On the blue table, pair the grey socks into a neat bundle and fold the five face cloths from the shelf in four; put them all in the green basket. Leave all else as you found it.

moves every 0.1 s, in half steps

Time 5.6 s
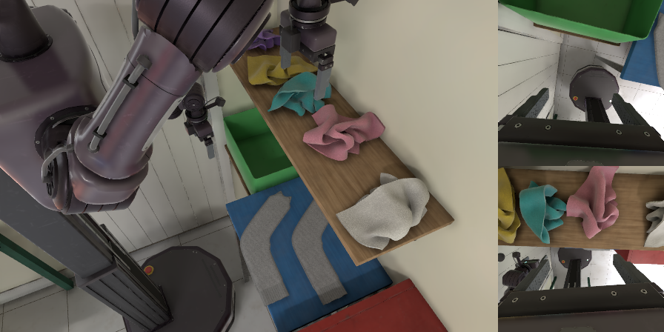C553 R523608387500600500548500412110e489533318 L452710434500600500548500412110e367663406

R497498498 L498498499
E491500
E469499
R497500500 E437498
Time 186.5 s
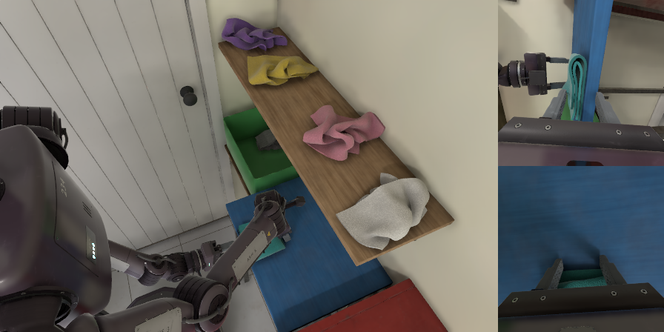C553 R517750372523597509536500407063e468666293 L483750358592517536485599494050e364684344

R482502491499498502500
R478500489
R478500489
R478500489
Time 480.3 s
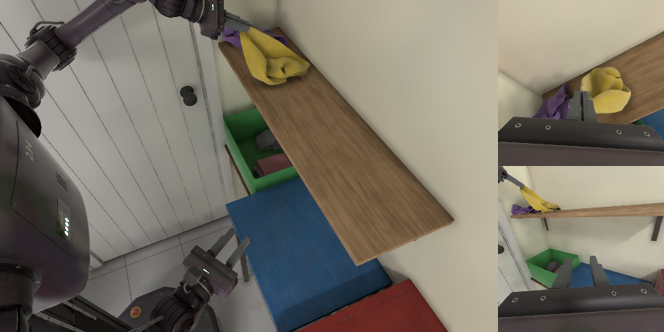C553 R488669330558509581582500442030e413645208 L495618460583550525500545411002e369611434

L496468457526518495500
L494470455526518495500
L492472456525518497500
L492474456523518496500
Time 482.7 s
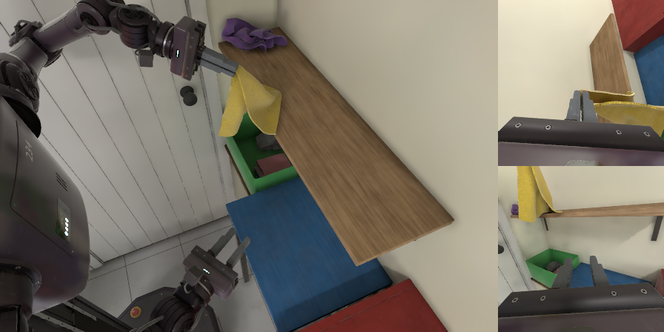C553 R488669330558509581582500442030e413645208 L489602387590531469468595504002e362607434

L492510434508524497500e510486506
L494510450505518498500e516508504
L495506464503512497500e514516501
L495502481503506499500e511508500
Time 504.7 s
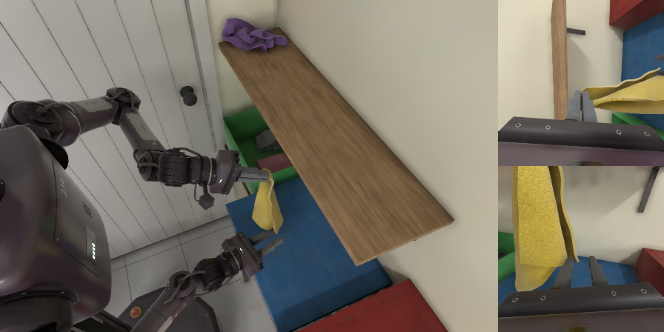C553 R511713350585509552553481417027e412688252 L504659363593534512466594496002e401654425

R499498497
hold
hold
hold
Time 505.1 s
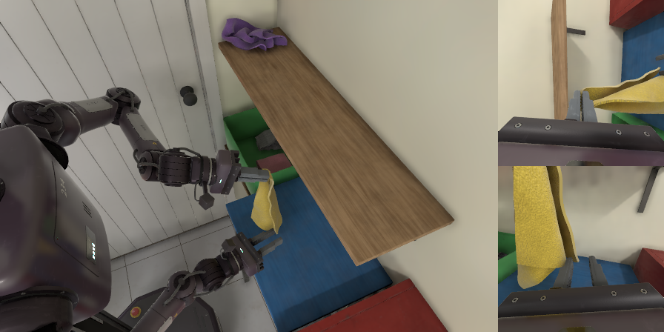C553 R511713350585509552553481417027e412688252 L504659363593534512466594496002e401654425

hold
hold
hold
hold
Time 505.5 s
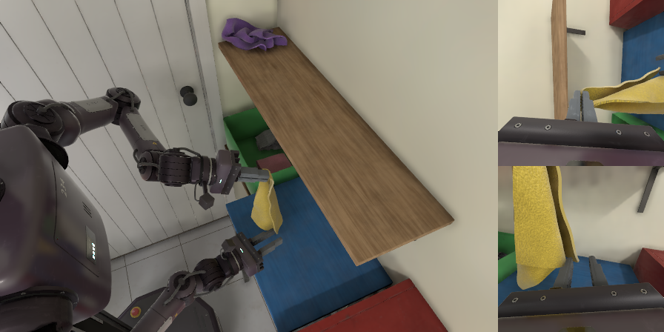C553 R511713350585509552553481417027e412688252 L504659363593534512466594496002e401654425

hold
hold
R493498497
R486498499
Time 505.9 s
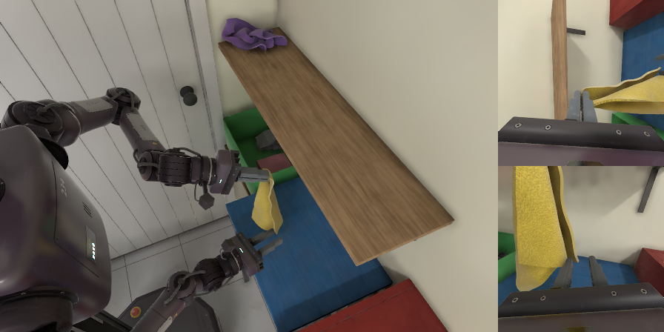C553 R511713350585509552553481417027e412688252 L504659363593534512466594496002e401654425

R479498498
R475496498
R474496496
R474494494
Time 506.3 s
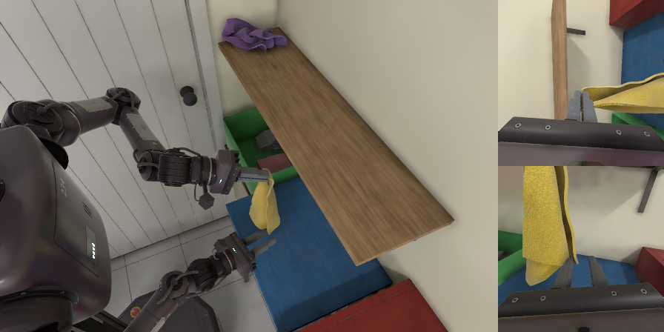C553 R506713350585509552553481417027e409687251 L504658363593534512466594496002e401654425

R474492494
R474492496
R477490497
R482488497
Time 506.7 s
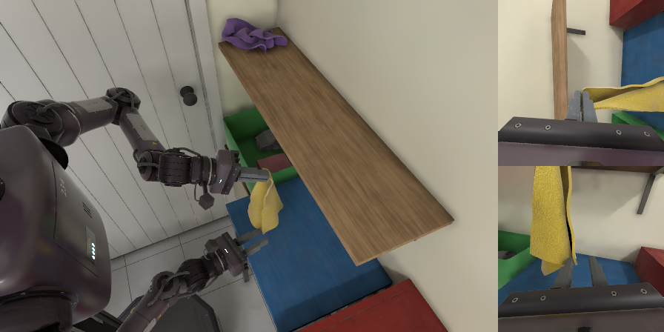C553 R500711350585509552553481417027e406686249 L504658363593534512466594496002e401654425

R486486497
R489482500
R489480500
R489476500
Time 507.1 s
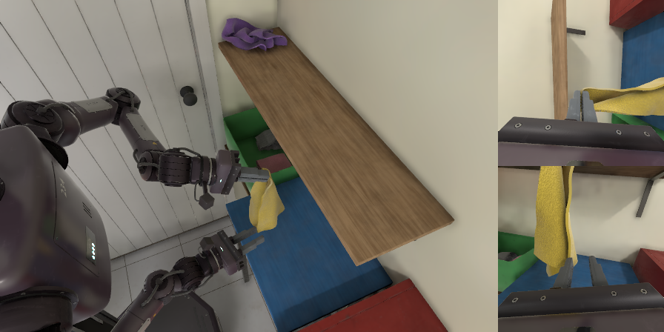C553 R498708350585509552553481417027e404686248 L504659363593534512466594496002e401654425

R491474501
R494472500
R494472500
R496474500
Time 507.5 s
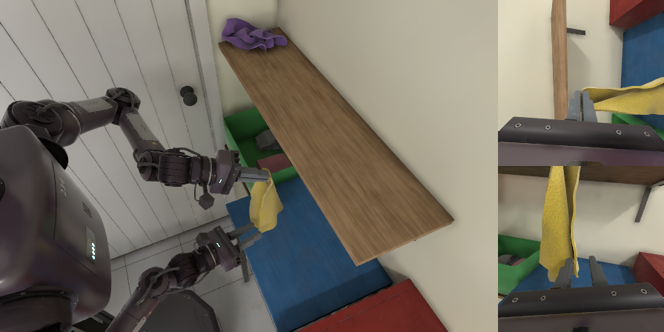C553 R496702350585509552553481417027e402685248 L504659363593534512466594496002e401654425

R496478500
R498484499
R498492499
hold
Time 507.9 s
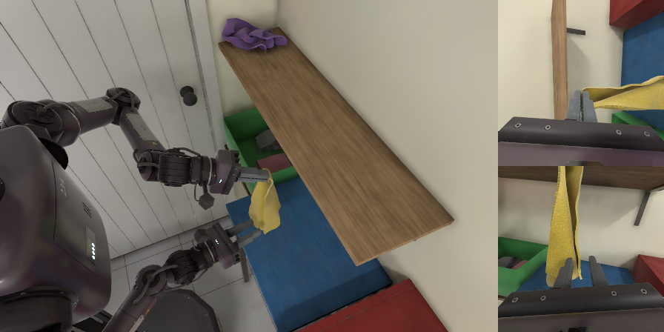C553 R496699351585509552553481417027e402685248 L504659363593534512466594496002e401654425

R499498497
hold
hold
hold
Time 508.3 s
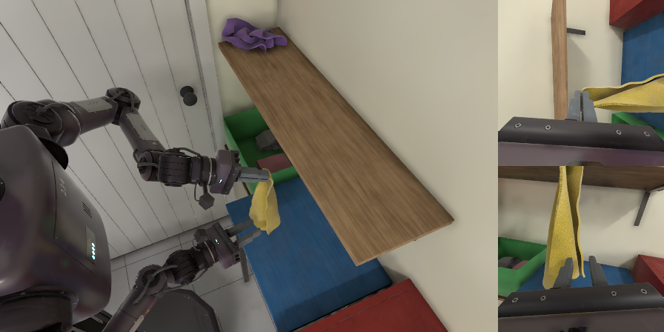C553 R496699351585509552553481417027e402685248 L504659363593534512466594496002e401654425

hold
hold
hold
hold
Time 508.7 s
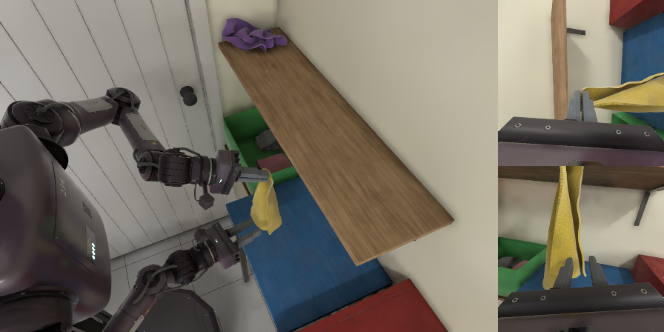C553 R496699351585509552553481417027e402685248 L504659363593534512466594496002e401654425

hold
hold
hold
hold
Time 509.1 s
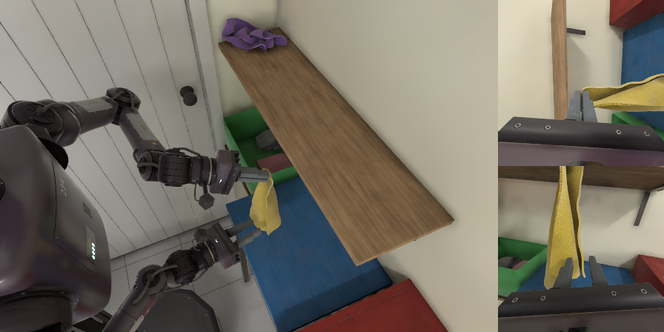C553 R496699351585509552553481417027e402685248 L504659363593534512466594496002e401654425

hold
hold
hold
hold
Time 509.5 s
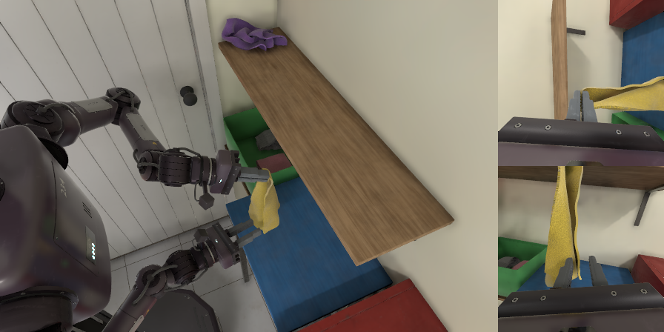C553 R496699351585509552553481417027e402685248 L504659363593534512466594496002e401654425

hold
hold
hold
hold
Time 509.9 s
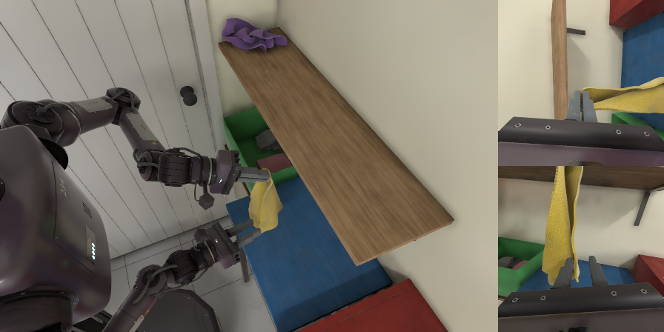C553 R496699351585509552553481417027e402685248 L504659363593534512466594496002e401654425

hold
hold
hold
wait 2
R503494499
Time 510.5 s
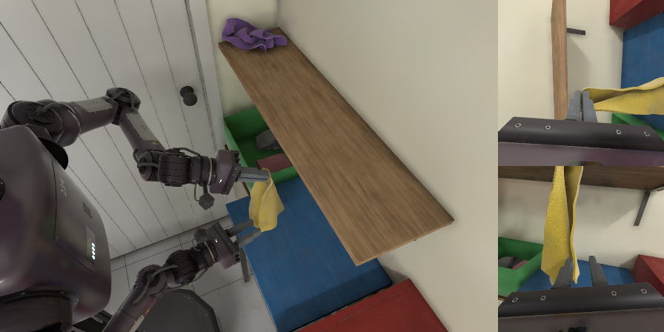C553 R496699351585509552553481417027e402685248 L504659363593534512466594496002e401654425

R506490500
R513488501
R516488502498500499500
R517490505
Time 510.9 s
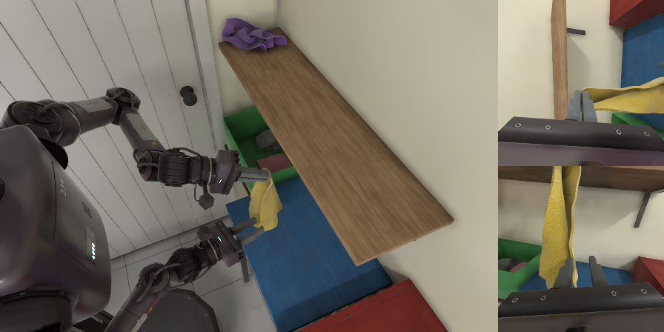C553 R499697351585509552553481417027e403686249 L504659363593534512466594496002e401654425

R516494504
R516498504
R517502505
R515508506
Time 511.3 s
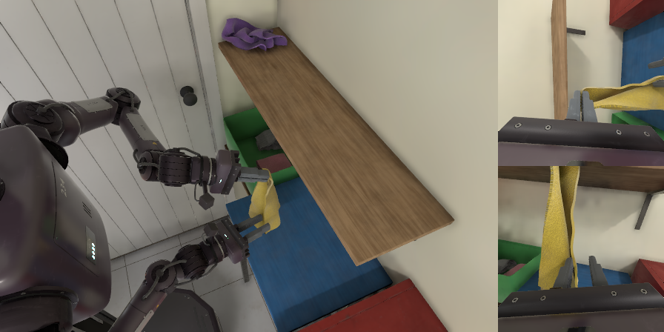C553 R503697353585509552553480417027e406687251 L504659363593534512466594496002e401654425

R513512505
R512514503
R510516502
R508518501
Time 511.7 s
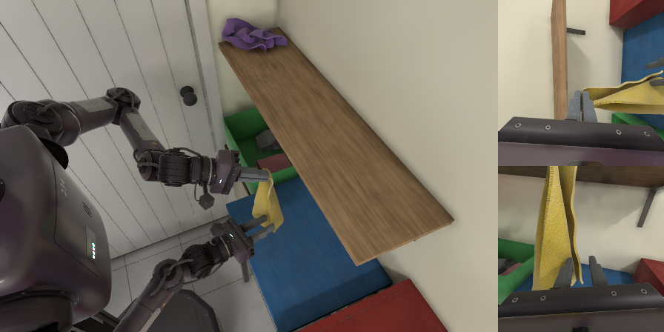C553 R506700354585509552553480417027e408688253 L504659363593534512466594496002e401654425

R509518499
R508518497
R506518496
R506518496
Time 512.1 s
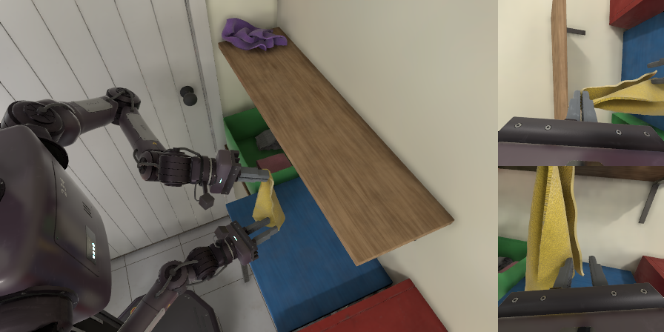C553 R508704354585509552553480417027e410688254 L504659363593534512466594496002e401654425

R506520496
R504518495
R502518494
R502518494
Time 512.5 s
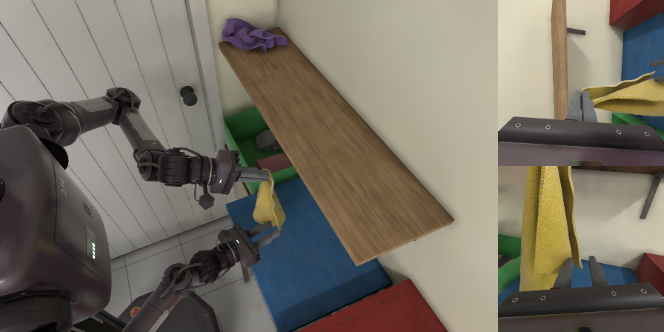C553 R509709354585509552553480417027e411688254 L504659363593534512466594496002e401654425

R500516494
R500512496
R499508497
R499502497
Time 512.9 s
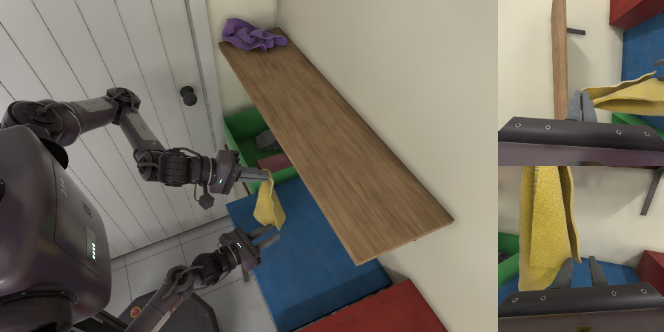C553 R510712353585509552553480417027e411688254 L504659363593534512466594496002e401654425

hold
hold
hold
R493500495 L497500497494498500500
R487500490 L497500497487494499500
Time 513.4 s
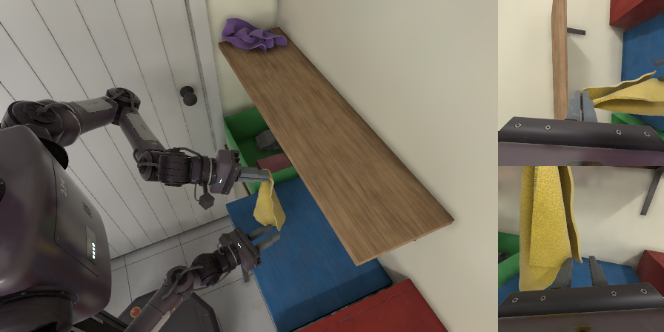C553 R509712353585509552553480417027e411688254 L504659363593535512466594494002e400655425

R480498485 L497498497482492497500
R479498483 L499498497477490497500
R477498482 L499500497473490498500
R477498482 L498500499473488498500
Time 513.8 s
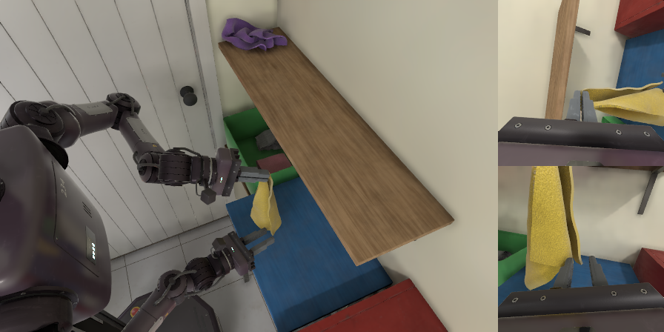C553 R505712350585509552553480417027e408687250 L504659363593535512468592476002e399658423

R478498485503500499500 L498498499473488498500
R482500486 L498498499473488498500
R482500486504498501500 L498502499475488498500
R482498486507496505500 L498502499475488498500
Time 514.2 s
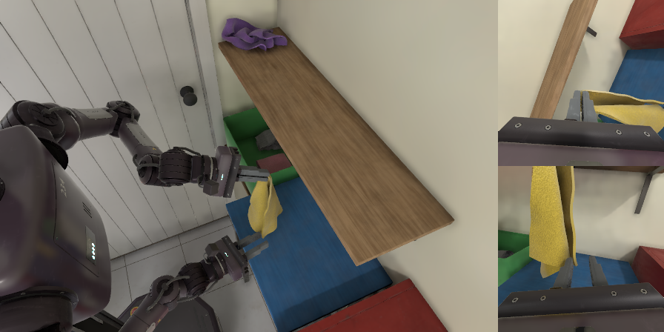C553 R501712347584509553553482417027e405686247 L504659364592536513473585455002e399662420

R484498487507496505500 L498500499474488500500
R484498487507498505500 L497500501474486500500
R486498486507498503500 L497502501474486500500
R486498488507498503500 L500502500474486500500
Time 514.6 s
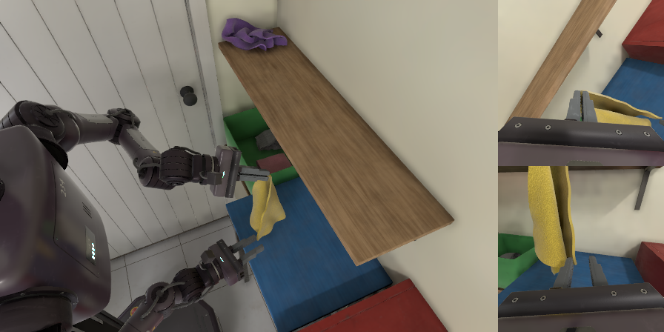C553 R497712344583509555556488418027e403684243 L504659365591539515478574436002e398666416

R486498488507498505500 L498502499474488500500
R486498488507498505500 L497502501475488498500
R486498488506496502500 L497502501475486498500
R487496490506496502500 L499502502475486498500
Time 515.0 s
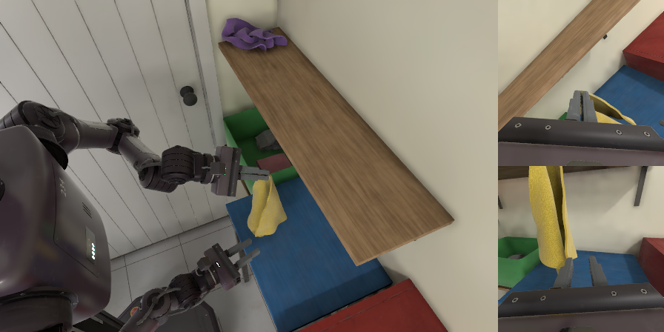C553 R494712342581508557558494419027e401683239 L504660365589542515485560421002e398671411

R490498492507498505500 L500502500472488500500
R490500494507498505500 L498502499472488500500
R488500493506498502500 L496502500475486498500
R490498494504498501500 L497502501477484499500
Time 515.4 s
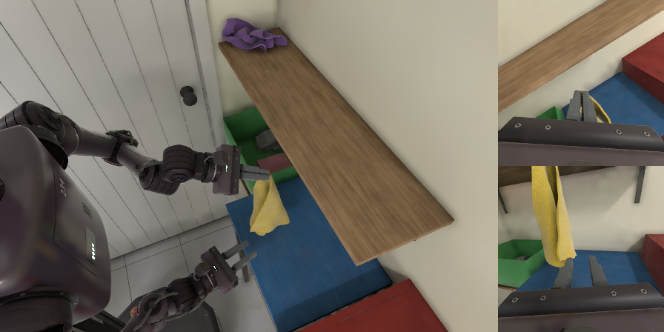C553 R492712341580508559559499420027e400682237 L504661366588545515494542410002e396676405

R491498496502498501500 L499502502477484499500
R491498496500498500500 L499502502475486498500
R489498496500498500500 L497502501475486498500
R489500496500498500500 L497500501475484498500
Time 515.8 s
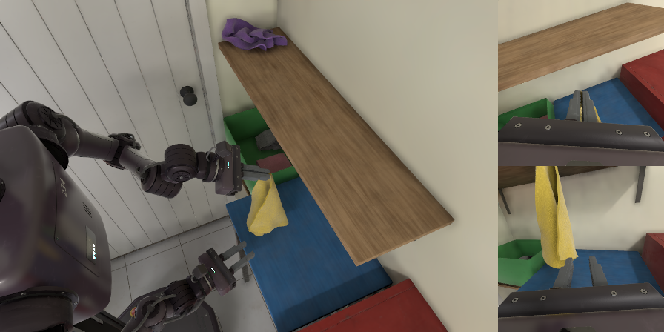C553 R490711340579508560561500420027e400681235 L505662366587547516505525403002e398677403

R491500496500498500500 L497500501475484498500
R493498497500498500500 L499502502475484498500
R493498497500498500500 L499502504475484498500
R493500497500498500500 L497500503477484499500
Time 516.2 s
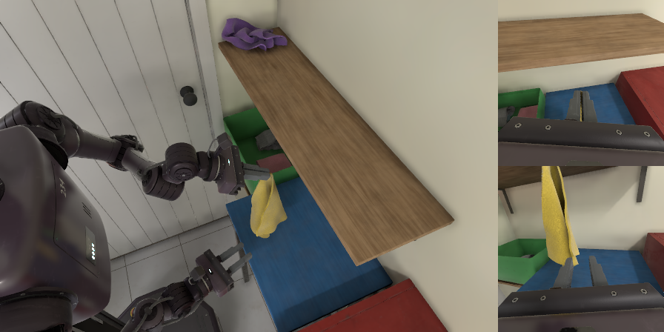C553 R489712339578509562562500421027e399680234 L505663367585550517517505402002e400678401

R493498497501498498500 L497500501477486497500
R493498497501498498500 L499500502475486497500
R493500497500498500500 L497502501477486499500
R494500498500498500500 L497502501481486499500
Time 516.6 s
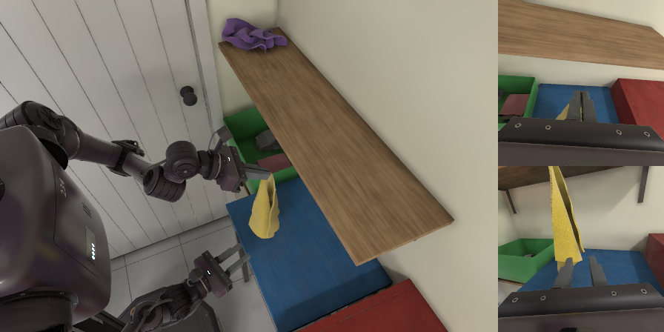C553 R488712339577508563563500422027e399680232 L505663368584552517527488405002e402679398

R498498499500498500500 L497502501486490499500
L498500499489494500500
hold
hold
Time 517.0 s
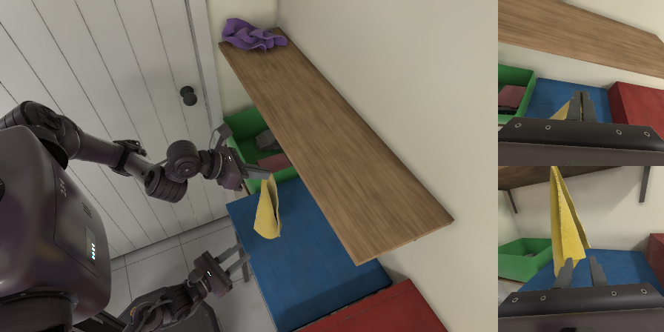C553 R488711339577508563564500423027e400680232 L505663368583553517532480407002e403679398

hold
hold
hold
hold
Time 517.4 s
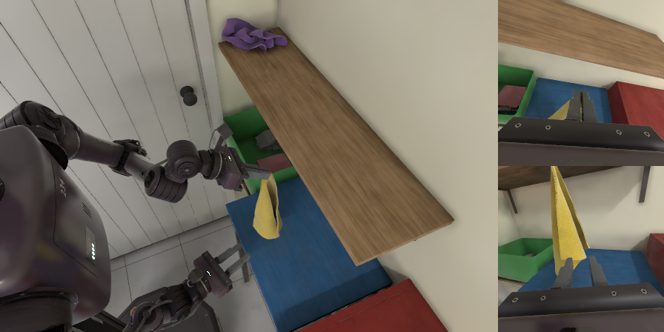C553 R488711339577508563564500423027e400680232 L505663368583553517532480407002e403679398

hold
hold
hold
hold
